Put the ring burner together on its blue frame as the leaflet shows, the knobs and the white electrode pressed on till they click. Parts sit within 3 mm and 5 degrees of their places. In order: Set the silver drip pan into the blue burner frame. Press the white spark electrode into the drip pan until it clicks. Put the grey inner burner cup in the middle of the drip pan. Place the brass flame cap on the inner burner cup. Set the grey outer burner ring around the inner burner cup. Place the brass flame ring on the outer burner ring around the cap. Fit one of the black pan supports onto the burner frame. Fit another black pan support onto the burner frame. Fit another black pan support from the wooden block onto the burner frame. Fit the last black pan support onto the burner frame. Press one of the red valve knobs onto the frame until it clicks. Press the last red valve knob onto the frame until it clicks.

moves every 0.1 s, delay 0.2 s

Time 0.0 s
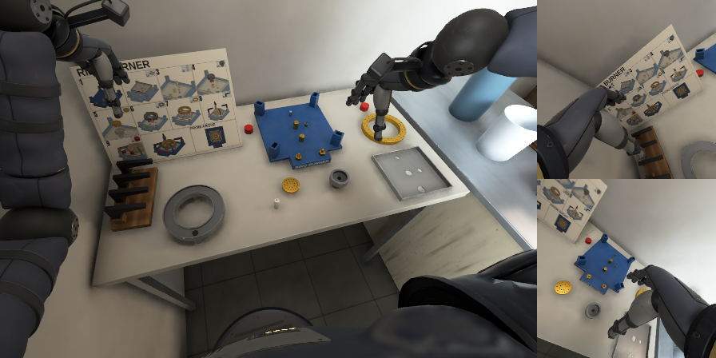C555 R551585350500600500474500597096t515488623i521606624m504606625r487607622l472604602e620516279 L423574355500600500525500403096t515512623i521394624m504394625r487393622l472396602e409588286 E485554

hold
R500497500 L500497500
R500491500e500491500 L500491500e500491500
R500482500e500482500 L500482500e500483500
R500476499e500478499 L500476499e500477501
R500475499e500479499 L500475499e500477502
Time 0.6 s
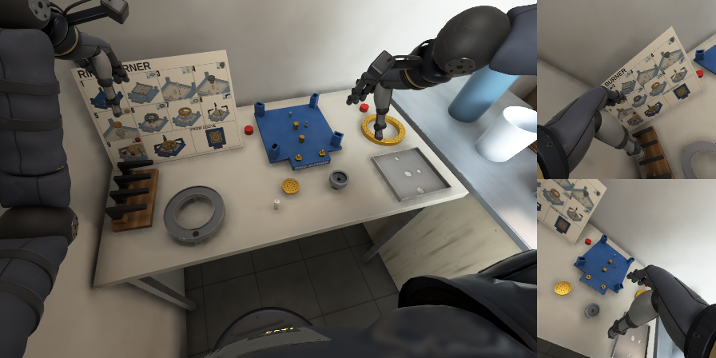C555 R551584350500600500474500597096t515488623i521606624m504606625r487607622l472604602e620518279 L423573355500600500525500403096t515512623i521394624m504394625r487393622l472396602e409589286 E485554

R500478500e500480500 L500478500e500479501
R500481500e500480500 L500481500e500481500
R500483500e500481501 L500483500e500482499
R500488500e500483502 L500488500e500486497
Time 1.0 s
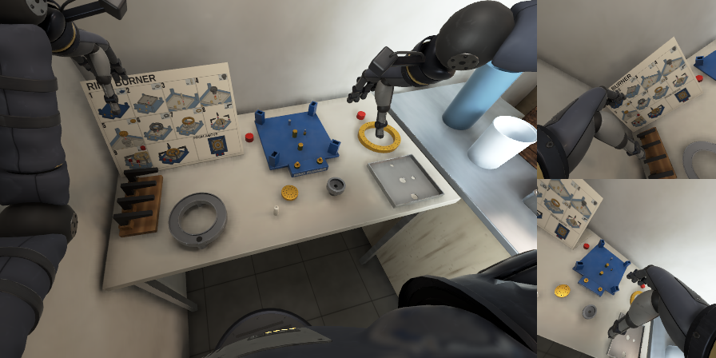C555 R551583350500600500474500597096t515488623i521606624m504606625r487607622l472604602e620517279 L423572355500600500525500403096t515512623i521394624m504394625r487393622l472396602e409588287 E485554

hold
hold
hold
hold
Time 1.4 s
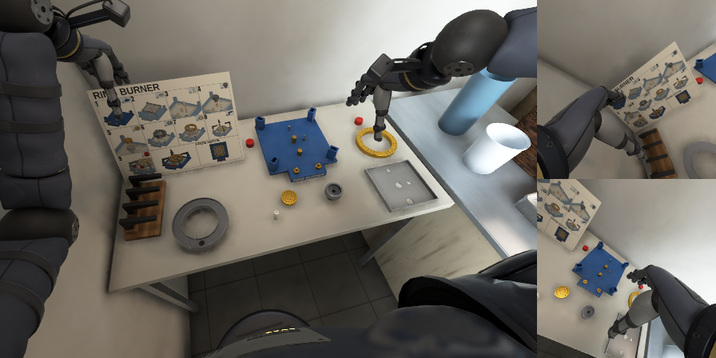C555 R551585350500600500474500597096t515488623i521606624m504606625r487607622l472604602e620516280 L423574355500600500525500403096t515512623i521394624m504394625r487393622l472396602e409588286 E485554

hold
B500500499
B500500493
B500500484
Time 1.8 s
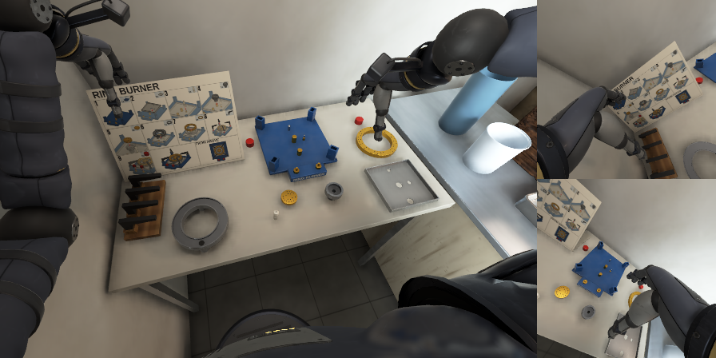C555 R551585350500600500474500597096t515488623i521606624m504606625r487607622l472604602e620516279 L423574355500600500525500403096t515512623i521394624m504394625r487393622l472396602e409588286 E485554

B500500474
B500500465
R502500499 L502499500 B500500456
B500500449
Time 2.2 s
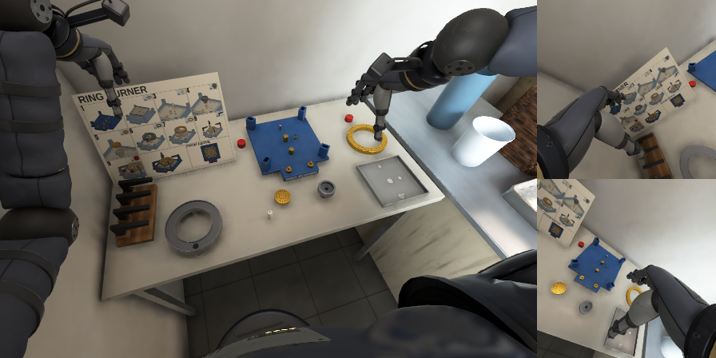C555 R551585350500600500474500597096t515488623i521606624m504606625r487607622l472604602e620516281 L423574355500600500525500403096t515512623i521394624m504394625r487393622l472396602e408588285 E485554

L501500500 B500500443
L501500500 B500500437
R501499500 B500500431
B500500427
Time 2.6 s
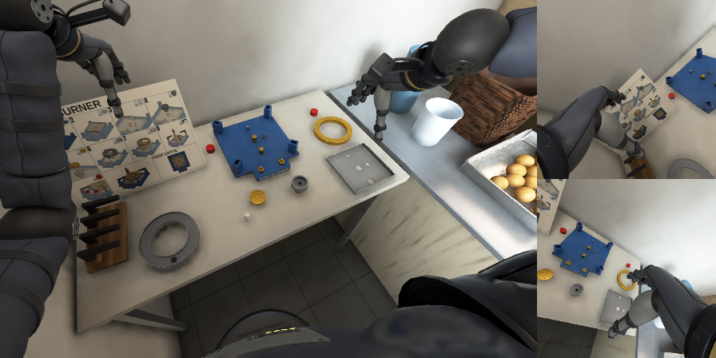C555 R551585350500600500474500597096t515488623i521606624m504606625r487607622l472604602e619517282 L423574355500600500525500403096t515512623i521394624m504394625r487393622l472396602e407588284 E485554

R501500499 B500500424
B500500422
B500500421
B500500421
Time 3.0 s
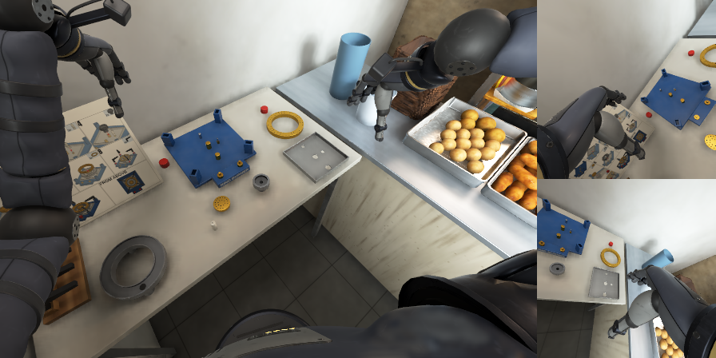C555 R551585350500600500474500597096t515488623i521606624m504606625r487607622l472604602e619517282 L423574355500600500525500403096t515512623i521394624m504394625r487393622l472396602e407588283 E485554

B500500422
B500500424
B500500428
B500500433
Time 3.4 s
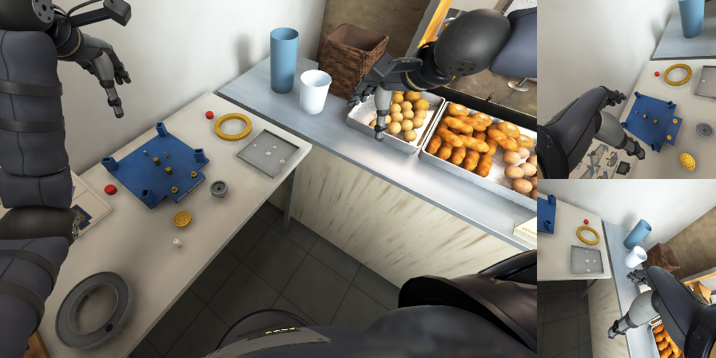C555 R551585350500600500474500597096t515488623i521606624m504606625r487607622l472604602e619517282 L423574355500600500525500403096t515512623i521394624m504394625r487393622l472396602e407588284 E485554

B500500439
B500500445
B500500453
B500500461
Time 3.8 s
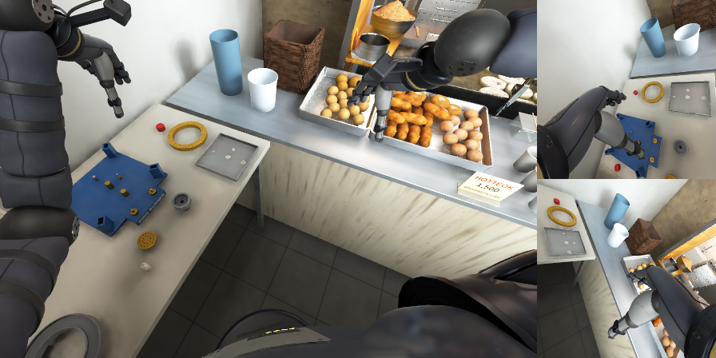C555 R551585350500600500474500597096t515488623i521606624m504606625r487607622l472604602e619517281 L423574355500600500525500403096t515512623i521394624m504394625r487393622l472396602e407588284 E485554

B500500469
R498499500 L498500499 B500500477
B500500487
R498500501 L498500499 B501500496
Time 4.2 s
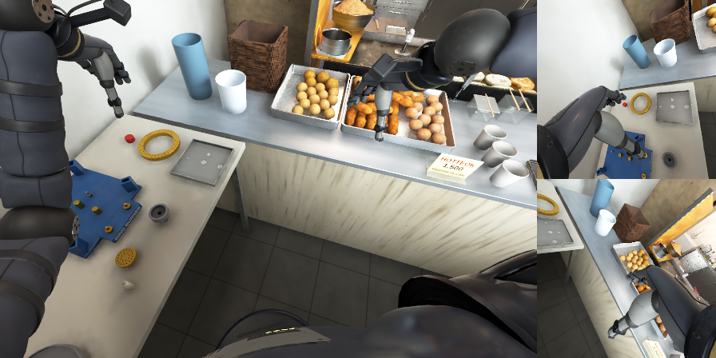C555 R551585350500600500474500597096t515488623i521606624m504606625r487607622l472604602e620517280 L423574355500600500525500403096t515512623i521394624m504394625r487393622l472396602e408588286 E485554

B507500500
B517500501
B529500500
B539500500
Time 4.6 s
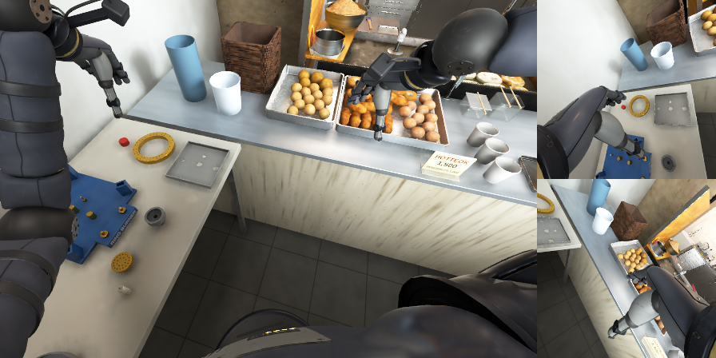C554 R551585350500600500474500597096t515488623i521606624m504606625r487607622l472604602e620516280 L422573355500600501525501403096t515512623i521394624m504394625r487393622l472396602e409588287 E485554

B547500500
B554500500
B559500500
B563500499
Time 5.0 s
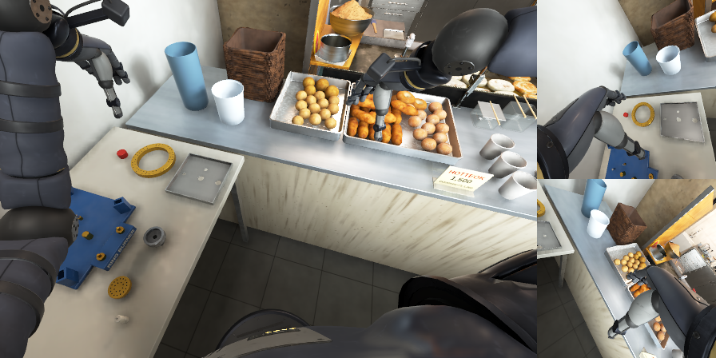C555 R551585350500600500474500597096t515488623i521606624m504606625r487607622l472604602e621516276 L422574355500600500525500403096t515512623i521394624m504394625r487393622l472396602e409588283 E485554

B565500499
B565500499
B563500500
B559500500
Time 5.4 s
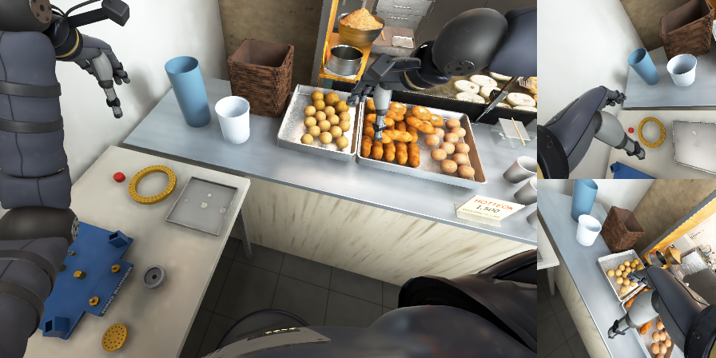C555 R551585350500600500474500597096t515488623i521606624m504606625r487607622l472604602e621516276 L423574355500600500525500403096t515512623i521394624m504394625r487393622l472396602e410588283 E485554

B553500500
B546500500
B537500500
B528500499
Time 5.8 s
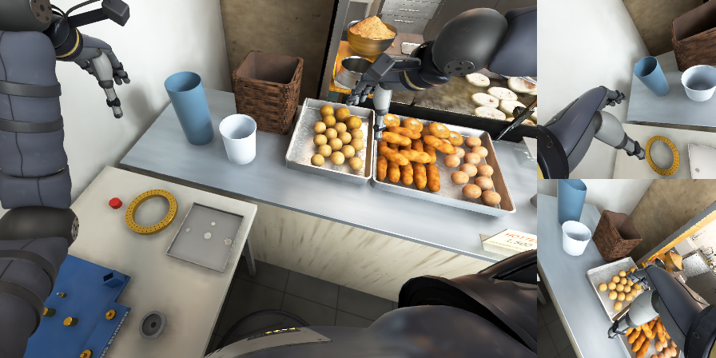C555 R551585350500600500474500597096t515488623i521606624m504606625r487607622l472604602e621516276 L423574355500600500525500403096t515512623i521394624m504394625r487393622l472396602e410588283 E485554

B517500499
B507500500
B501500505
B499500514
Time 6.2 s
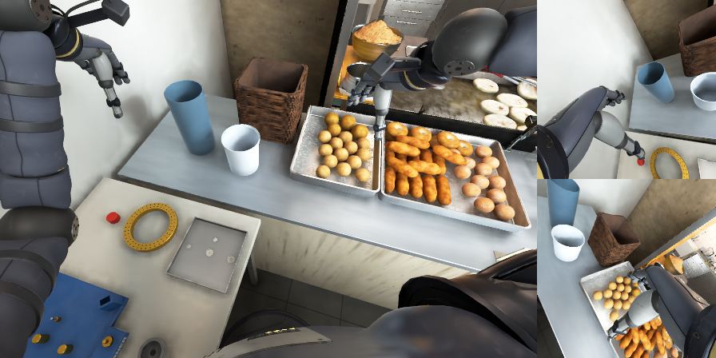C555 R551585350500600499474501597096t515488623i521606624m504606625r487607622l472604602e621516278 L423574355500600500525500403096t515512623i521394624m504394625r487393622l472396602e409588285 E485554

B499500525
R498500501 L497501501 B500500535
R497500502 B501500544
B500500551
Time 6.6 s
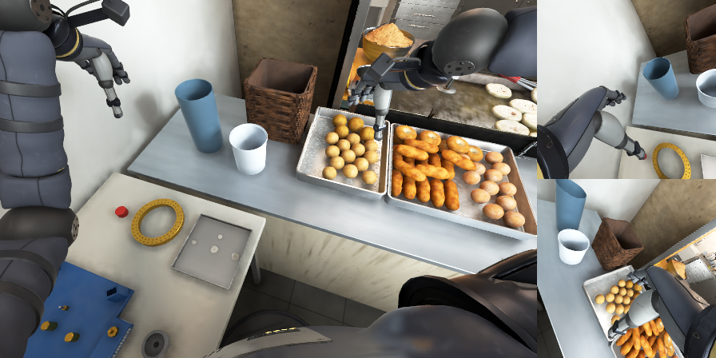C555 R551585350500600500474500597096t515488623i521606624m504606625r487607622l472604602e621516278 L422573355500600500525500403096t515512623i521394624m504394625r487393622l472396602e409588288 E485554

L499500499 B500500558
B500500564
R499500499 L499499498 B500500570
B500500574
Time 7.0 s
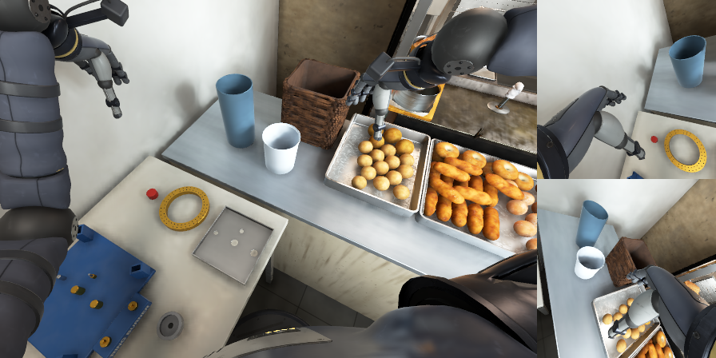C555 R551585350500600500474500597096t515488623i521606624m504606625r487607622l472604602e622516276 L422574355500600500525500403096t515512623i521394624m504394625r487393622l472396602e410588288 E485554

B500500576
B500500578
B500500579
B500500578
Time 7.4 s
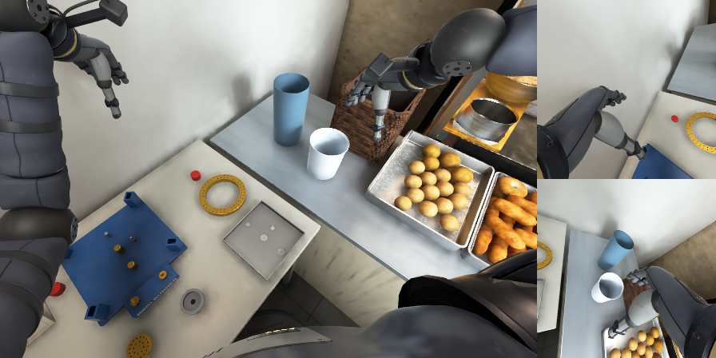C555 R551585350500600500474500597096t515488623i521606624m504606625r487607622l472604602e622516276 L422574354500600500525500403096t515512623i521394624m504394625r487393622l472396602e410588288 E485554

B500500575
B500500571
B500500566
B500500561
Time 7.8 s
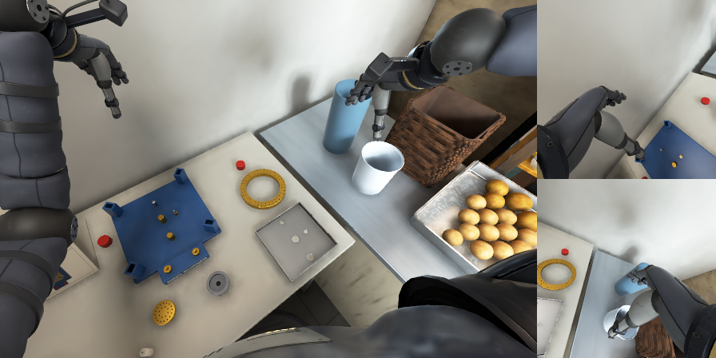C555 R551585350500600500474500597096t515488623i521606624m504606625r487607622l472604602e622516277 L422574354500600500525500403096t515512623i521394624m504394625r487393622l472396602e410588289 E485554

B500500554
R501499499 L501500500 B500500546
B500500537
B500500528
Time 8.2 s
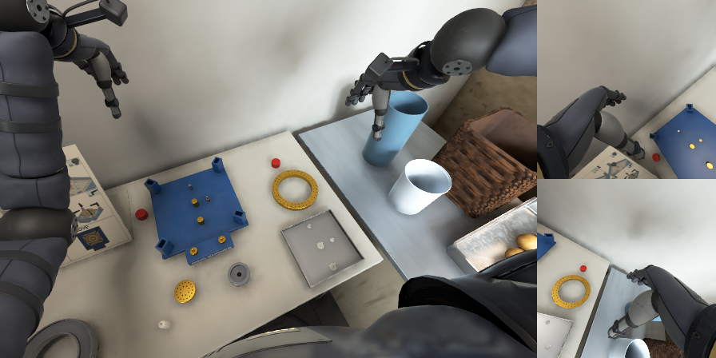C555 R551585350500600500474500597096t515488623i521606624m504606625r487607622l472604602e621516278 L422574355500600500525500403096t515512623i521394624m504394625r487393622l472396602e410588288 E485554

L502500500 B500500519
B500500509
R502500499 L502499500
hold
